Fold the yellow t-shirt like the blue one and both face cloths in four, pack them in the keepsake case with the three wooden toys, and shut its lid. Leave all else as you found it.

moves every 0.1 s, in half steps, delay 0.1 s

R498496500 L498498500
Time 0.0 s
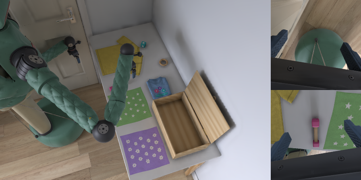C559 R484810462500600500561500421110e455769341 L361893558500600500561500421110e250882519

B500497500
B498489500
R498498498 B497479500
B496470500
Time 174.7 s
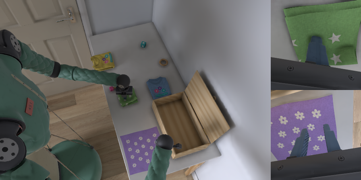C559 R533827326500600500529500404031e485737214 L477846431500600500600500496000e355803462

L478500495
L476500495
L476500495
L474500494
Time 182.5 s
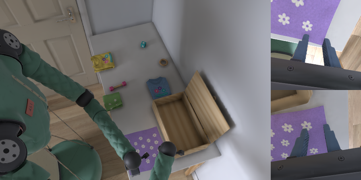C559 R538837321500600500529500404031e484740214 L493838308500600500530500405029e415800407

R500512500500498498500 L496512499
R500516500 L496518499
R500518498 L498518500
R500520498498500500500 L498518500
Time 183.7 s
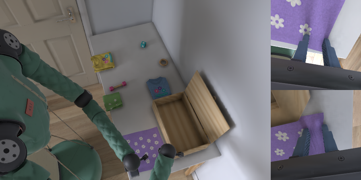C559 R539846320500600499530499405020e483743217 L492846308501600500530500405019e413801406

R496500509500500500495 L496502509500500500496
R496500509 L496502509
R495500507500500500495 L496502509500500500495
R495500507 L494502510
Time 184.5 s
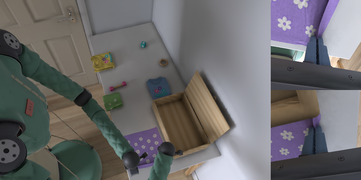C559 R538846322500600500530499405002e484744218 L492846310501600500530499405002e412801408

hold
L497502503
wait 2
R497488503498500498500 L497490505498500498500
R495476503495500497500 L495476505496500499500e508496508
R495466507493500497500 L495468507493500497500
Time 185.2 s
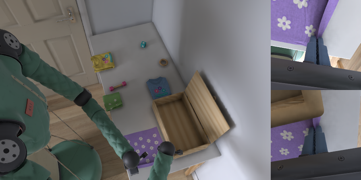C559 R538845323500600499530499405002e484744219 L491846311501600499530499405002e411802409

R496464509491500498500 L496466509493500497500
R495464513491500498500 L493466514491500498500
R491466516491500496500 L493464516491500498500
R491466523489500496500 L493466522491500496500
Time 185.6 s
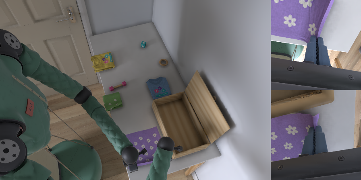C559 R537839325502600493530493405002e486742220 L491839312502600494530493405002e411802413

R492466528489500496500 L490468527489500496500
R489466533489500496500 L489468533489500496500
R486470536489500498500 L487470536489500496500
R486474540489500498500 L486474540489500496500
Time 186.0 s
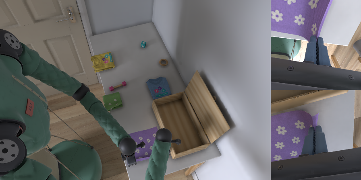C559 R535832330505599486529485406002e490741225 L489832318505599486530485406002e406803420

R483476545489500496500 L485478544489500498500
R482482547489500496500 L484482547489500498500e478498546
R484486549489500496500 L484488549489500496500
R485492551489500496500 L484494549489500496500
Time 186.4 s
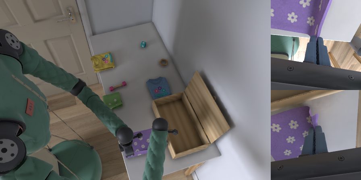C559 R533828339507597478529477407002e495742235 L486828327507597478529477407002e400804430

R483498551487500497500 L482498549489500496500
R484504547489500496500 L484502547489500496500
R484508547489498496500 L484510547489500496500
R484514540489500496500 L486514540489500496500
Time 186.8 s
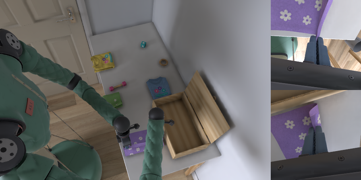C559 R530828350509595470528468410002e499744247 L483828338510595470528468410002e391804441

R486518540488500494500 L488518538489500496500
R489520533489500496500 L489522533491500496500
R488522529491500496500e500524553 L490524529491500496500
R491524523491500496500 L491526523491500496500
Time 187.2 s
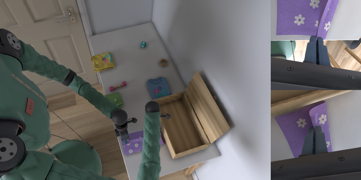C559 R527832358512592462528460413002e500748260 L481832346512592463527461412002e381805448

R492526518491500496500 L492526518489500498500
R495526513491500498500 L495524513491500498500
R494526510493500497500 L496526511493500497500
R497524505493500497500 L495526505493500497500
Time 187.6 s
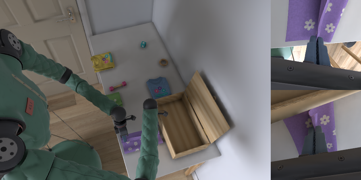C559 R526838363514588455526453416002e500751268 L480838350514589456527454415002e374805452

R498520502493500497500 L497520503493500497500
R498510500 L498510502
R496500501502500500517 L498502502500500500517
R495494507513500503500 L497496507511500504500
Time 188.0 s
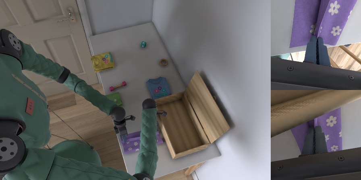C559 R526843363515586452526449418002e499753272 L479843351515587453526450417002e371805453

R494494512524500507523 L494494512524500507523
R494494512529500510500 L494492512530500508500
R497492507529500510507 L495494507531500510507e555490490
R497492505531498510500e484510456 L497494505529500510500
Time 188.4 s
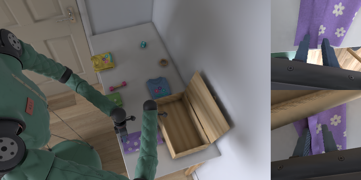C559 R525842365512592462527460412025e498753266 L479842353512592463527461412025e376804452

R497494505530500508506 L497494505529500510507
R494496508528500508500 L495494505531500510500
R497494507529500510507 L495492507528500508507
R495496507529500510500 L497494507528500508500
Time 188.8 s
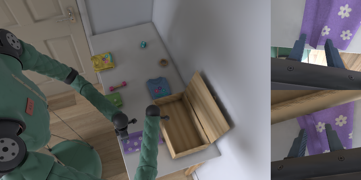C559 R525841367505599486530485406038e495755255 L478841354504599487530486406039e387803449

R497494507528500508507 L495496507529500510506
R495496505531500510500 L497494505531500510500
R497496505529500510500 L497494505528500508500
R497496503518500506500 L497494505518500506500
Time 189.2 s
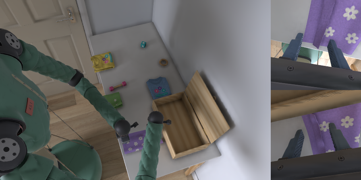C559 R524841368498600508530509405052e491756246 L478841355498600509530509405052e396802444

L497498503
hold
hold
R497500503504500499500 L498502502502500500500
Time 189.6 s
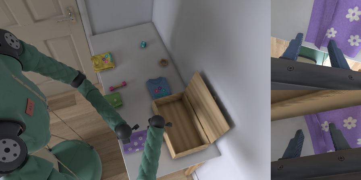C559 R524841368495599516530517406052e489757243 L478840356495598517530517406052e399801442

R497504503508500500500 L498508500506500501500
R495508503 L498512500
R494510508 L497510503
R493506516 L494504510
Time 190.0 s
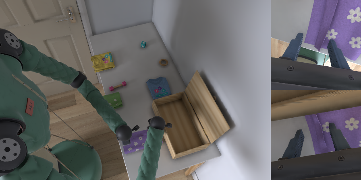C559 R524842369494598520530520407052e488757242 L478842356494598519529520407052e400801441

R492500520 L493500516
R491496523 L492498520
R492498520 L492498518e505494515
R492498518 L492498518e505492515
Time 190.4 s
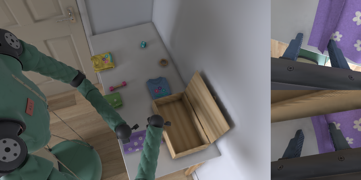C559 R522843372494598520530520407052e488759245 L477843359495598519529520407052e398801443

R491498516 L494496518e501494512
R492496518 L494498518
R492498518 L492500518
R494498518 L492498518
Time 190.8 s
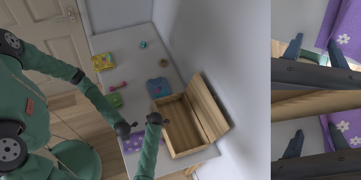C559 R521843376494598520530520407052e489760248 L476843362495598519529520407052e397800447

R493498516 L493498516
R493496514 L495498513
R494496512 L494498512
hold
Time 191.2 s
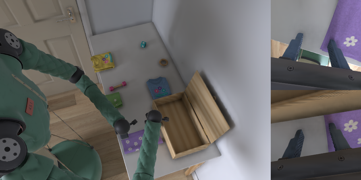C559 R520843380494598520529520407052e489760251 L475844366495598519529520407052e395800450

R497498503 L497498503
hold
hold
R498484500 L498490500496500499494
R500472498496500499500 L499482496491500498487
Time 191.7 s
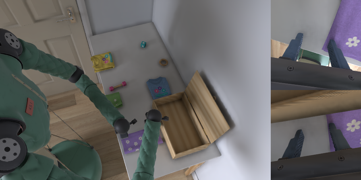C559 R520843380494598520530520407052e489761251 L475844366495598519529520407052e395800450

R501464496493500497500 L499480494489500496500
R501462494493500497503 L498482490489500496494
R501462487491500498500 L497484488489500496500
R502460481491500498500 L498484484489500496494
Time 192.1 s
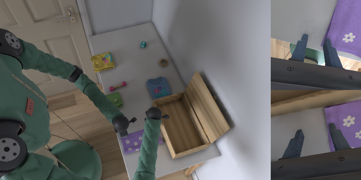C559 R520837379496599516530517406052e491758251 L475840365497599512530513405033e393800451

R505460474491500498500 L498486482491500496500
R507458468491500498500e508482488 L498486480489500496493
R508460461491500496500 L497490478489500496500
R507460457489500496500 L499492476491500498493
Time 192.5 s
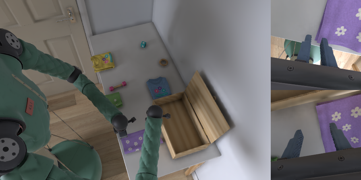C559 R522829374497599510530510405055e493753247 L475838361499600504530504405020e391801451

R509460451489500496500 L507494476494496499500
R510462444489500498503 L516496478498490498495
R508466437491500498500 L516498480500486498500
R509466432 L516500480500486500494
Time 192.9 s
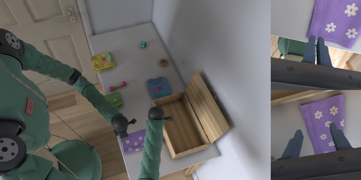C559 R524821363500600502530502405055e494747240 L477837356500600500534500406006e391802446

R509468428 L515502484500488500500
R508468424 L515504484500488500500
R508472424 L512508489500488500500
R507474421 L512510491500486498500
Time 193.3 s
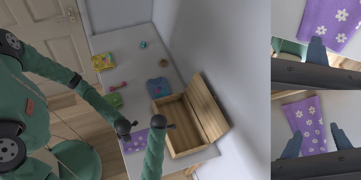C559 R527814347501600501530500405058e492740227 L481838352500600500543500410000e393804440

R503476423498500500503 L512512491500486498500e512502481
R501478422 L511512493500488500500
R499480422 L509516496500488500500
R496482425 L508518498500486500500
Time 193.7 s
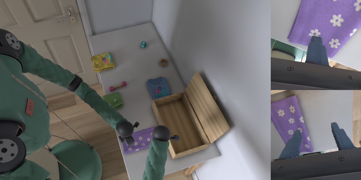C559 R528810332501600500530500405061e486732212 L483840350500600500551500414000e394805437

R494484430 L506520499500486500500
R493484432 L506520501500488498500
R490486439 L502512502500494498500
R488486445500500500503
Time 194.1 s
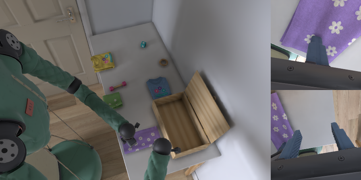C559 R527806313501600500530500405061e479726200 L486846349500600500560500420000e392806433

R489488449 L496500501
R488490456 L492500500
R485490462 L485500497
R486492466 L483500496
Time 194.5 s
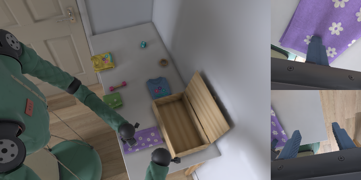C559 R525804302501600500530500405064e473721191 L485846349500600500560500420000e392806433

R491494479 L481500496
R495496495 L479500497
L479500497
L478500495
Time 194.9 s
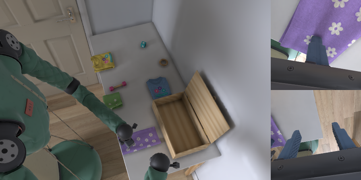C559 R524804297501600500530500405064e470718187 L482846348501600500560499420000e390807433

L478500495
L478500495
L481500496
L483500496
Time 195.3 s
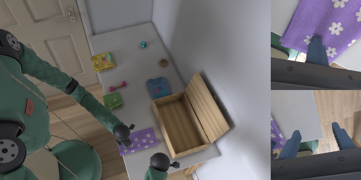C559 R524804297501600500530500405064e470718187 L479846347501600500560499420000e387808433

L483500496
L485502497
hold
hold
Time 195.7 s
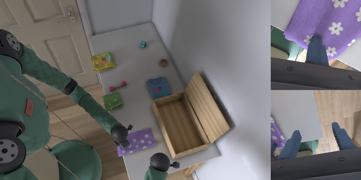C559 R524804297501600500530500405064e470718187 L476846346501600500560499420000e385808433

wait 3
L494494501
L495486503e513496501
L497480505
L497478507
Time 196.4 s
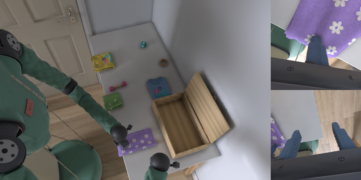C559 R524804297501600500530500405064e470718187 L475845346500600500560500420000e385808434

L496478511
L495478513
L492476518
L490476521500498500500
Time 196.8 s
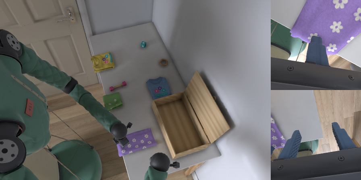C559 R524804297501600500530500405064e470718187 L475841348501600500560499420000e386808435

L491478525500496498500
L490476529499494494500
L487478536496490493500
L484478540495486489500
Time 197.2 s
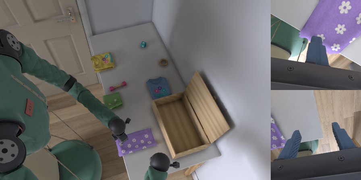C559 R524804297501600500530500405064e470718187 L473836352502600500562499421000e383807439

L481478545497484486500e465498535
L481478551497482486510e460494540
L480478558495482487507e454494541
L477480563495482487510e446492543
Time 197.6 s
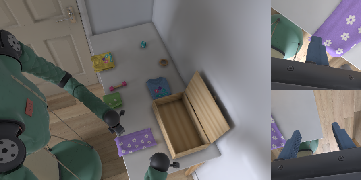C559 R524804297501600500530500405064e470718187 L470831362511599497570490430000e373807447

L474484567495482487500
L471482574497482484504
L470484576497482484500
L468486579495482487504e430478553
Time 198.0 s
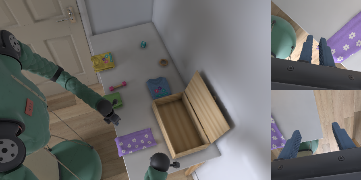C559 R524804297501600500530500405064e470718187 L465828377523597496578479441014e358804458

L468488585495480487500e425470558
L465488590497480484504e419464557
L463490590497482484500e414460556
L461492593495482485505e412454557
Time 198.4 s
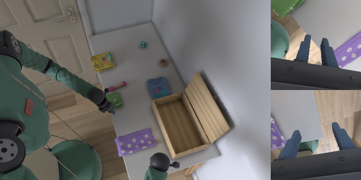C559 R524804297501600500530500405064e470718187 L458825395533594496583469453022e340798470

L460494597495480485500e410446557
L457494600497480484504e410438555
L457496600497480484500e411432553
L457496600497482484504e413426550
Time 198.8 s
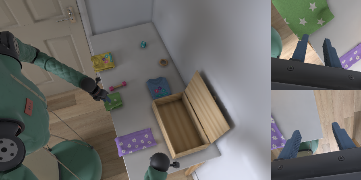C559 R524804297501600500530500405064e469718187 L450824416544590499584458467031e319786483

L456498598497482484500e417424543
L456500598495482487505e420422538
L454502596495482487500e425420533
L452502599497482486504e426420527
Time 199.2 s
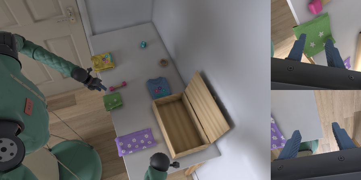C559 R524804297501600500530500405064e469718187 L440824437553585502583448480040e299768494

L453504594497482486500e430428516
L453504594497482486504e433434505
L455504590497482486500e435446494
L456504586497482486505e439456485
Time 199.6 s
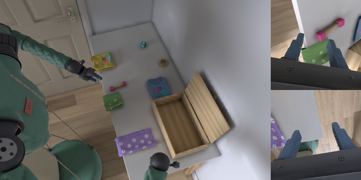C559 R524804297501600500530500405064e470718187 L431825458561579507579439493048e283750498

L457506581497484486500
L456506579497484488504
L457506575497484488500e449484466
L460506568497486488503
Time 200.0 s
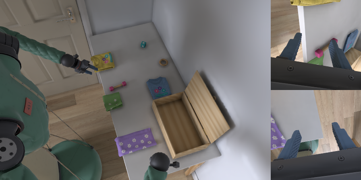C559 R524804297501600500530500405064e470718187 L421826476567573512573432504057e269741493

L463506564498486490500
L465506561498486490500
L465506555498488492500e473498471
L468506550498490492500e478498476
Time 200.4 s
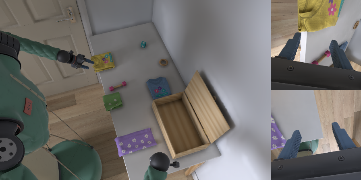C559 R524804297501600500530500405064e470718187 L413828491571568518567427513060e259739485

L471504543498490492500e480504474
L474506539499490494500e483506477
L484502522e493506487
L494498508502498498500e499504496
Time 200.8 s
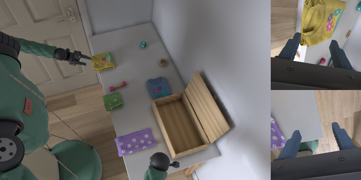C559 R524804297501600500530500405064e470719188 L407829501573565522562424519060e254738480

Le502502502
L500498498500500500500
hold
hold
